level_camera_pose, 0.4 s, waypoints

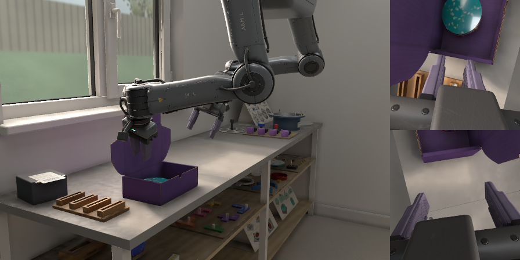R 23 244 1422, -42 88 -23, -83 -27 49, 87. L -163 267 1142, -3 88 48, 83 29 -47, 30. Base. Camera 430, 0 17 99, 100 0 0
R506561605458588477417473549087 L459567536497588548583529453030 B500500500

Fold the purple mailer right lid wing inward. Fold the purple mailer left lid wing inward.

R496560610461583460415484551030 L449561528506583556584526453030 B500500501
